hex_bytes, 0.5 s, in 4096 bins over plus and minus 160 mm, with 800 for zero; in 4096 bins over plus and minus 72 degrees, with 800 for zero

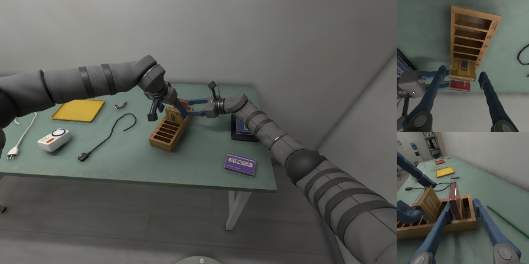R -61 562 628, -88 34 34, 36 0 93, 52. L -104 514 554, 15 91 38, -93 0 36, 88. Camera 623, 0 76 65, 100 0 0

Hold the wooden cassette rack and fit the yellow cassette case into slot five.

8707FF7AF8008008007566EC80B3C08008008004AF
